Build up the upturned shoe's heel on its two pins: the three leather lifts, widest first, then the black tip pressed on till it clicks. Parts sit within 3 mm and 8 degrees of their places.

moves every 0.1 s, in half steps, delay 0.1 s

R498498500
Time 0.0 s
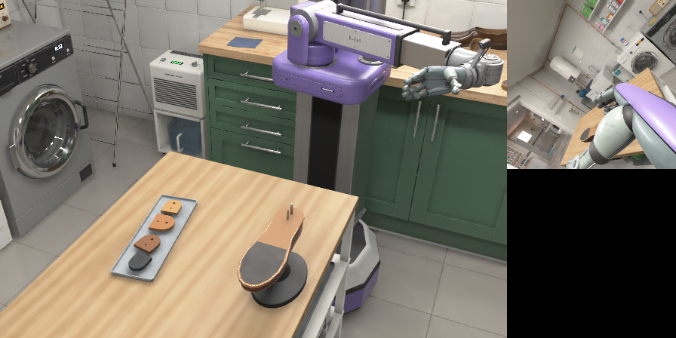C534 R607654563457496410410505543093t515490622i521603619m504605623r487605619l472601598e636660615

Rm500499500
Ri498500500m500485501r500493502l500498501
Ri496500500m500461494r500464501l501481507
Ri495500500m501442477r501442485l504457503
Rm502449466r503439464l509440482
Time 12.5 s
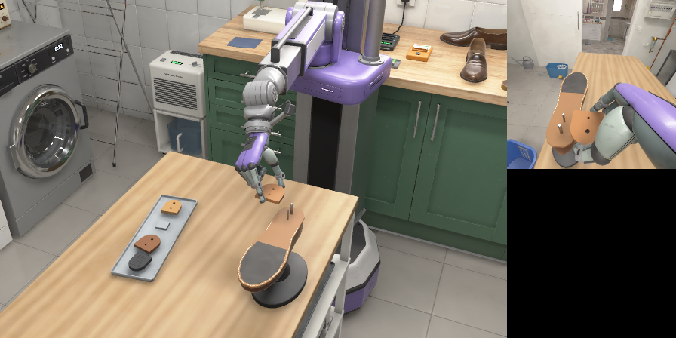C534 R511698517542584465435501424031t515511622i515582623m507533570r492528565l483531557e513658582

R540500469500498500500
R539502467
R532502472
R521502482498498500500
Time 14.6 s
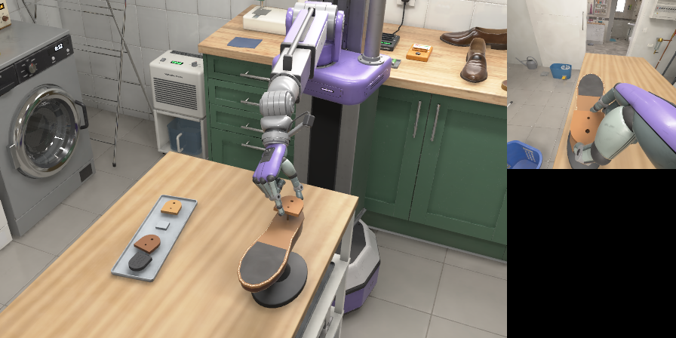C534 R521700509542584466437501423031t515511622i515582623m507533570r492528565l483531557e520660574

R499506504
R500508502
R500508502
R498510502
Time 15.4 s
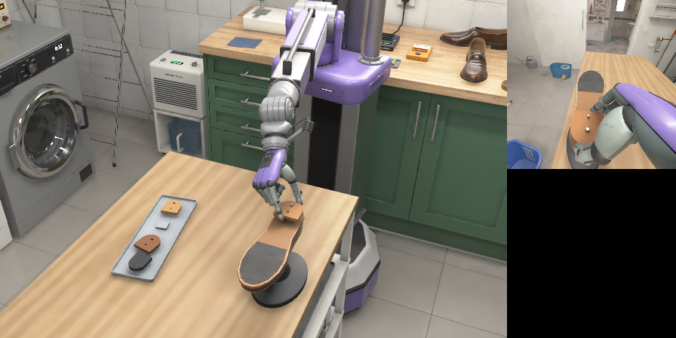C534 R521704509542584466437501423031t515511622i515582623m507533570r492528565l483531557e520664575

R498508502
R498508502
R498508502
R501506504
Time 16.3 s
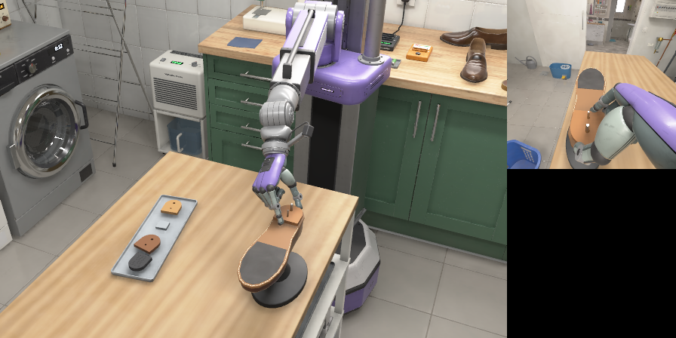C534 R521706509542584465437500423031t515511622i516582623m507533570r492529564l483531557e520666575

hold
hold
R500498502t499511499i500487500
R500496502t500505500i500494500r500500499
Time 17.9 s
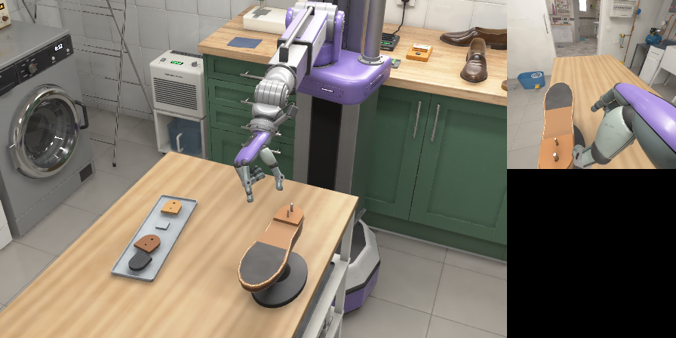C534 R503694514530581450413501450037t515508622i515586622m506535584r492530572l482531564e517657581

R431506523496540499500m500501502r499501503l500501506
R433510521496538499500r499501503l500501502
R433516521496538499500l500501502
R435520521496540501500r500500502
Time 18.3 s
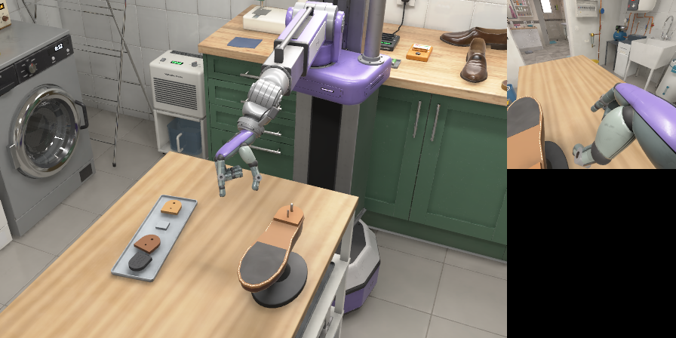C534 R488696518516579441403501475037t515509622i515586623m506536586r491532577l481532569e513660582

R436524521494540501500
R438526520494540501500
R438532520496540501500
R440534520496540501500
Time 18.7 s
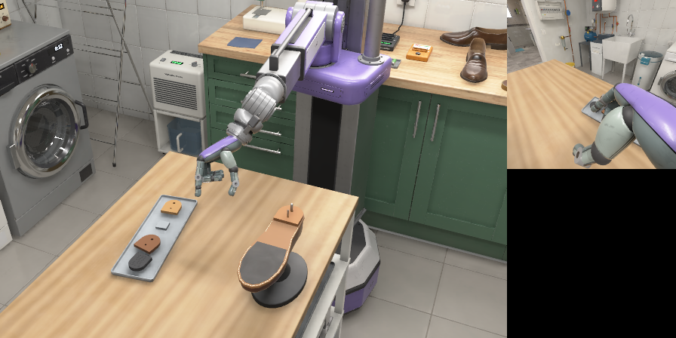C534 R475701522499577436400501503037t515509622i515586623m506536586r491532578l481532570e510665580

R442538518496538503500
R444540517496538503500
R446544517496540503500
R448548517496540503500
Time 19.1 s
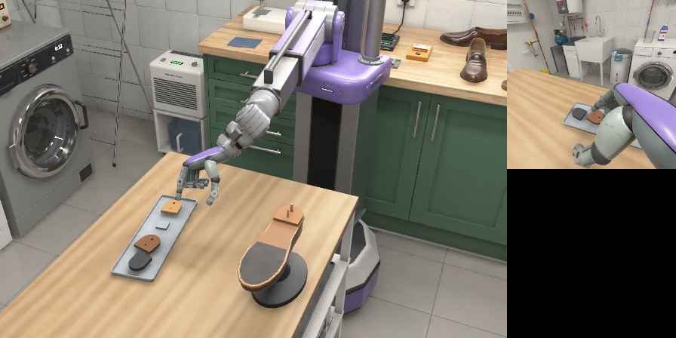C534 R462709525480575436405500530037t515509622i515586623m506536586r491532578l481532570e507674574

R452550514496540503500
R454550514496538503500
R457552511496538503500
R459554511496538503500
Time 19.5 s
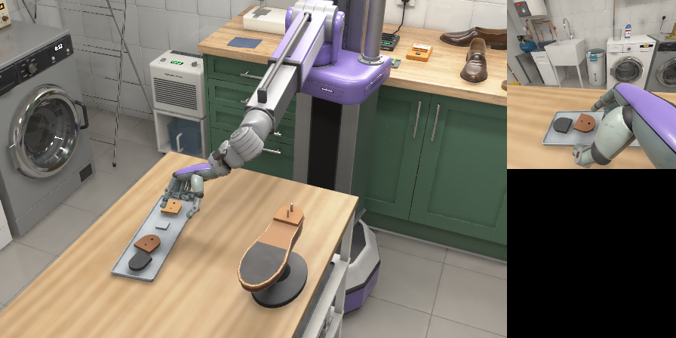C534 R452720528462572442417500555037t515509622i515586623m506536586r491532578l481532570e503684566

R463554510496538503500
R467548509496534503500
R475540508498526502500
R481526507500518502500
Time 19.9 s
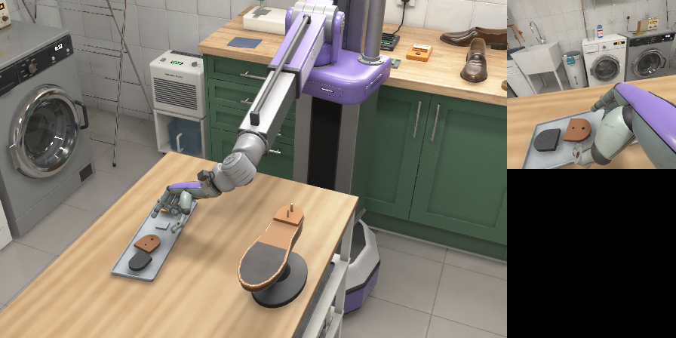C534 R444731530447570452433501574037t515509622i515586623m506536586r491532578l481532570e499694558

R489512506500510502500
hold
hold
hold
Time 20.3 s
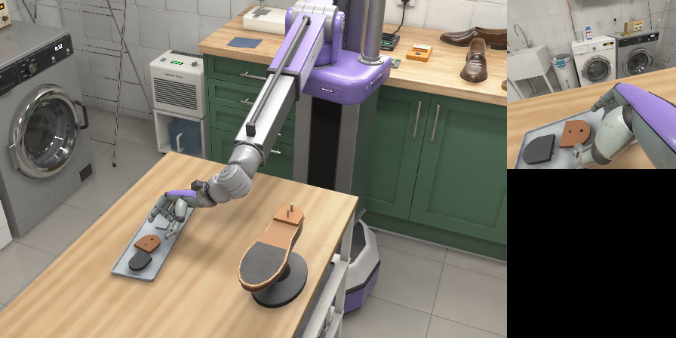C534 R442733530443569455438500578037t515509622i515586623m506536586r491532578l481532570e498696556

hold
R500498502
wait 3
R489504494
R477510485
R473516482
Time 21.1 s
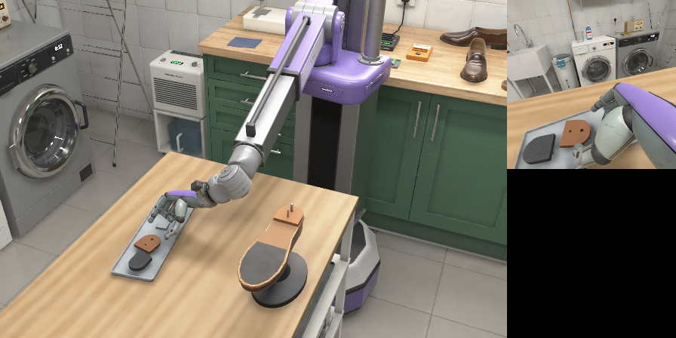C534 R440734529444569455438500578037t515509622i515586623m506536586r491532578l481532570e496698554

R475518484
R482520491
R491520497
R498518500
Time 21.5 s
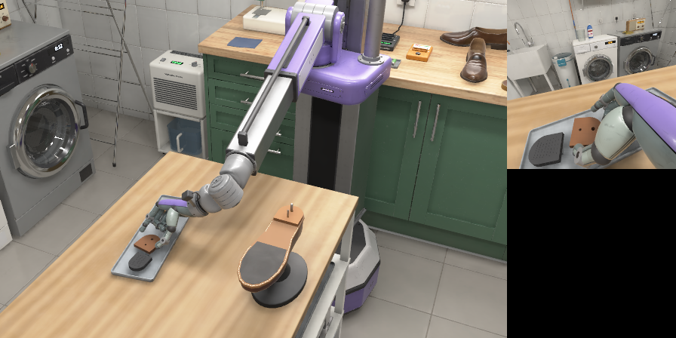C534 R436739526443569455438500578037t515509622i515586623m506536586r491532578l481532570e492702551

R500514502t500501500i500493500
R500508502t500504500i500490500
R500504502
Ri500493500
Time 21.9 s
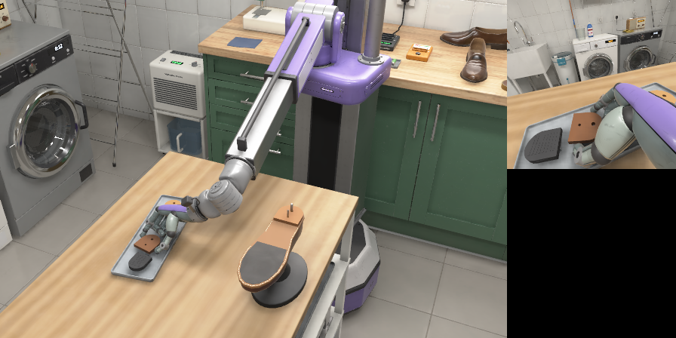C534 R436742526443569455438499578032t515510622i515579623m506536586r491532578l481532570e492704551

R499498504t500499500i500497500
Rt500504500i500492500m500499498r500499497l501500498
Rt500507500i501492500m500498496r500499496l502499496
Rt499509499i500492500m500498496r500499496
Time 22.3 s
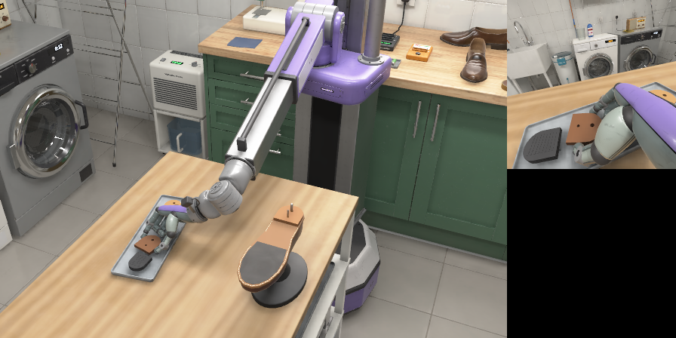C534 R436742526444569455438500578030t516510622i515576623m506535585r491531577l482532569e492704551

Rt499509499i500491500m500498496r500499496l502499496
Ri500491499m501498496r500499496l501499496
Rt500507499i501490499m501499496r500499496
Rm500499496r500499496l501500496
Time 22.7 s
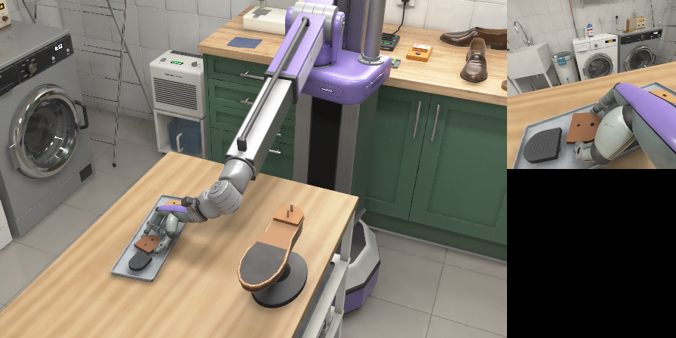C534 R436742526444569455438500578027t515512622i515576623m507533580r491530573l483531564e492704551

R498490502t500511498i501487498m500499496r500499496
R500474502t500512498i502486499m500499496r500499496l501500497
R509458503m500499496r500499496l501500497
R521444503500498500500i502485499m500500497r500500496
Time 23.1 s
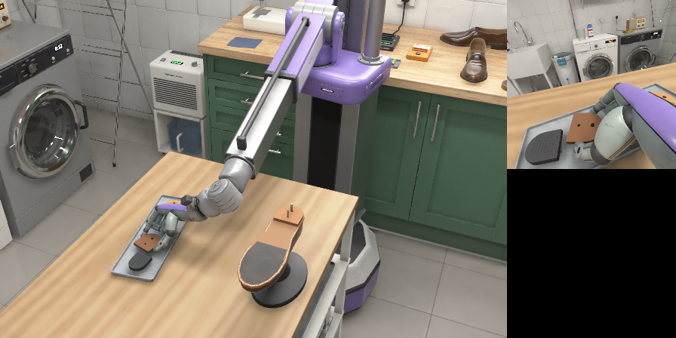C534 R436739526444569455438500578027t516513622i515577623m507532575r492529569l483531560e493700552

R535430500500496500500m500500497r500500496l500500498
R549416500500494500500
R559412500498494500500m500501498r500500497
R567414499498494500500
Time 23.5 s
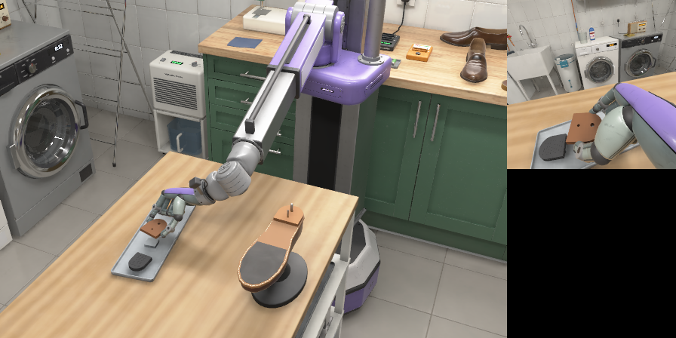C534 R444724526445570454435500576026t515512622i516576623m507532572r492528565l483531557e501686554

R573418498500494500500
R581424499500494500500
R585432500500494500500
R589438500500494500500
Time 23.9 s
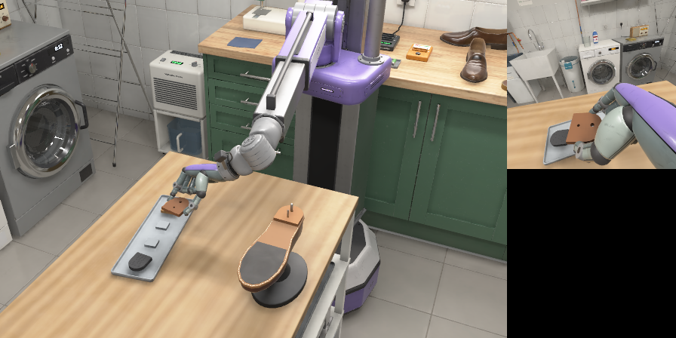C534 R461708525447569451432500573027t515512622i516576623m507533571r492528565l483531557e516673556

R593444497500494500500
R597452498500494500500
R601460498500494500500
R603468497500494500500
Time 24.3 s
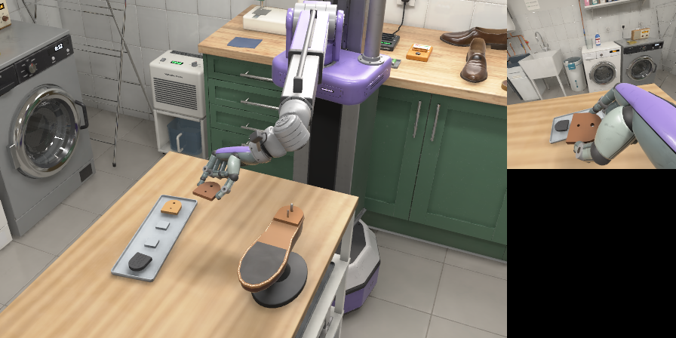C534 R481697524449569449429500570027t515512622i516576623m507533571r492528565l483531557e533664557

R603476497498494500500
R605482499498494500500
R607492499500494500500
R607500497500494500500
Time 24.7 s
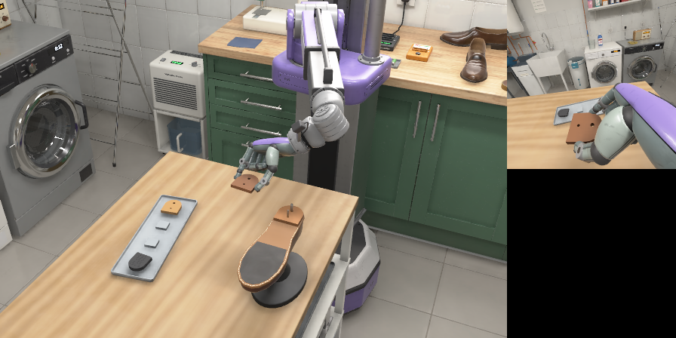C534 R503693523451569446426500567027t515512622i516576623m507533571r492528565l483531557e552661559

R603510497500494500500
R595518499500494500500
R577520500500494500500
R559520499
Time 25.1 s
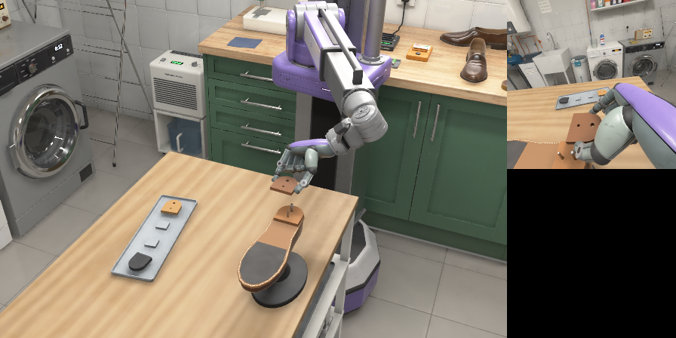C534 R522695522453569445423499564027t515512622i516576623m507533571r492528565l483531557e566663559

R535514500500498498500
R514506502
hold
hold
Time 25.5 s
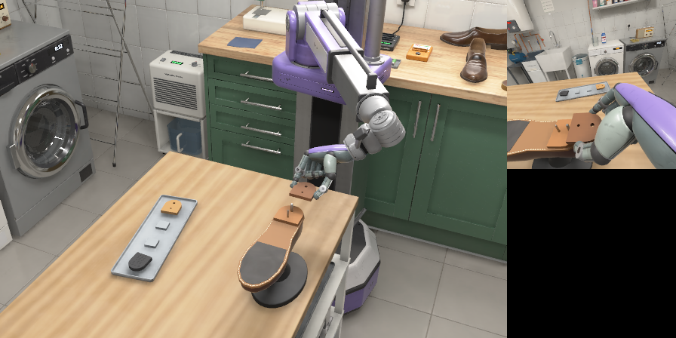C534 R531698521454569444422500563027t515512622i516576623m507533571r492528565l483531557e573666559

hold
R486500486
R473500470
R465502461
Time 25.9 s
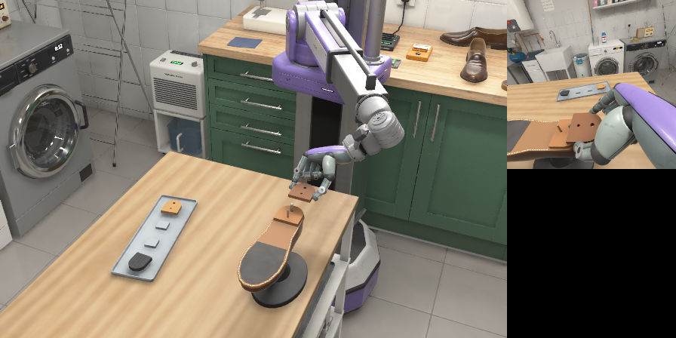C534 R528698518454569444422500563027t515512622i516576623m507533571r492528565l483531557e571666556

R465502461
R470502468
R480500477
R488500490
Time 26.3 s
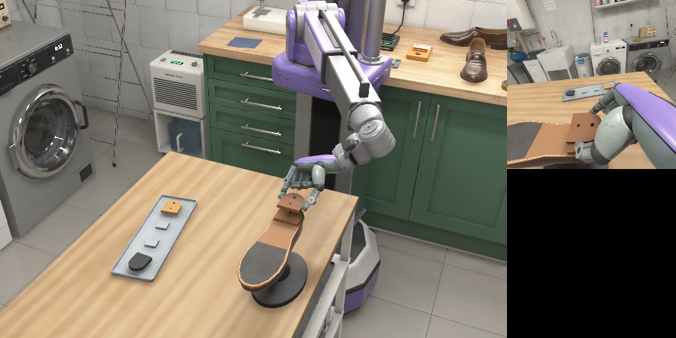C534 R522699511455569444422500563027t515512622i516576623m507533571r492528565l483531557e566667549

R496498499
hold
hold
R499498504498498498500
R498500502
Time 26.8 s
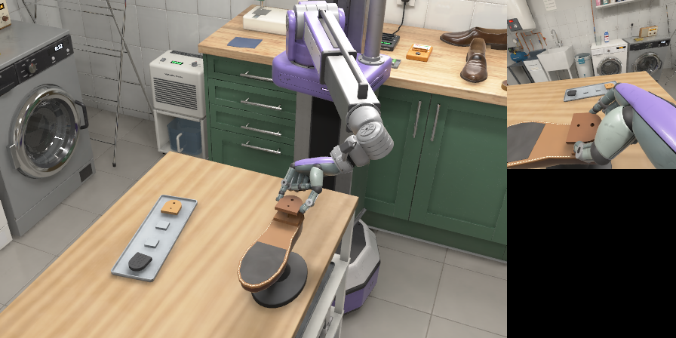C534 R522699510455569444422500563027t515512622i516576623m507533571r492528565l483531557e565667549

R498502502
R500502502
R501502504
R501502504
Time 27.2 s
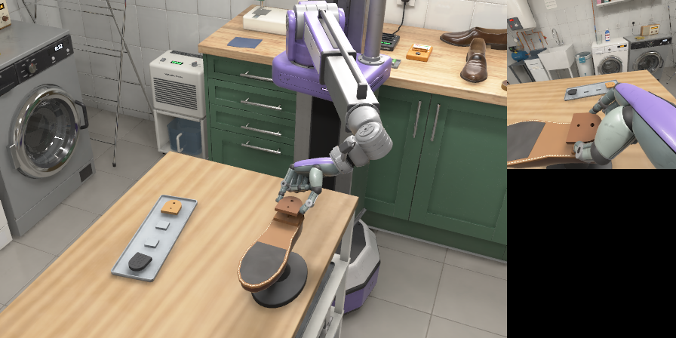C534 R522700510455569443422501562027t515512622i516576623m507533571r492528565l483531557e565668549

R498504502
R498506502
R498508502
R500510502
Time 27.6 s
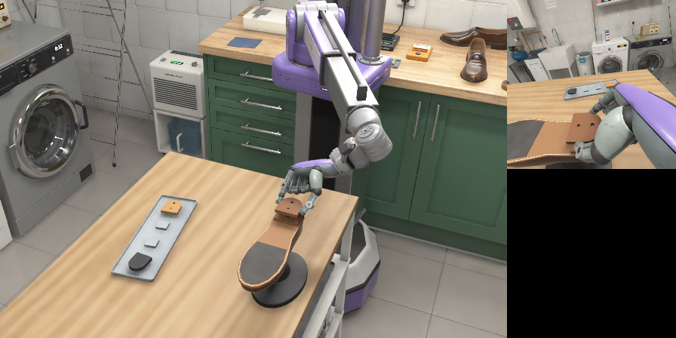C534 R522701510455569443422501562027t515512622i516576623m507533571r492528565l483531557e565669549

R500510502
R498510502
R498510502
R499510504
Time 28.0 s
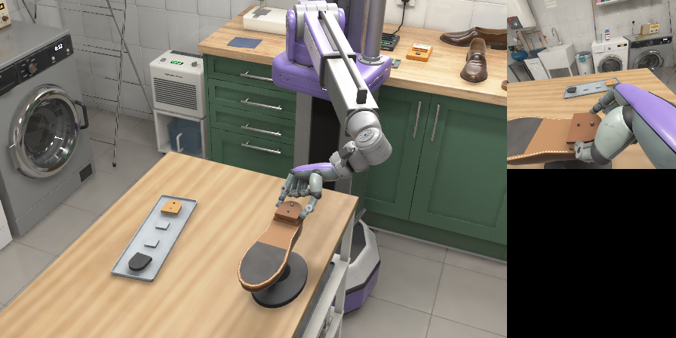C534 R522704510455569443422501562027t515513622i516576623m507533571r492528565l483531557e565671549

R501506504
hold
R498498502
hold
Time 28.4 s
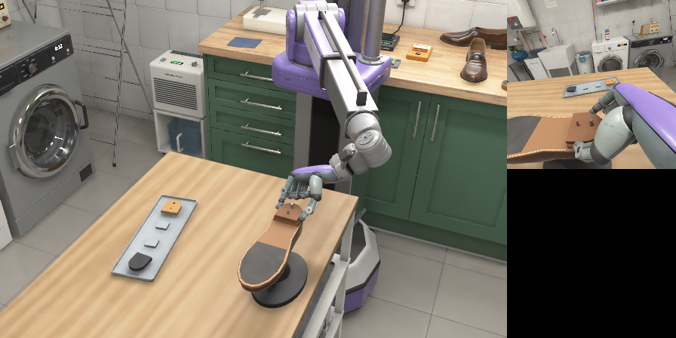C534 R522705511455569443421501562027t516512622i516576623m507533571r492528565l483531557e565672549

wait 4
R500498502t500508499i500490499m500500499
R500496502t500502500i500498500m500500499r500500499
Rt500499500i500501500m500500501r500500501
R498494502m500500501r499500500
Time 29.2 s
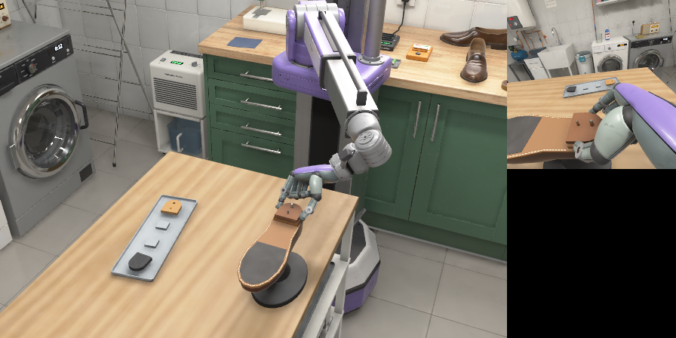C534 R522705511455569443422501562028t516512623i516577623m507533570r492528565l483531557e565672549

R498484502t500499500i500501500r500500499
R495472505t500499500r500500499
R481464517t500496500i500504500
R463462532500498500500t500493499i500508499m500501506r500500503l500501504
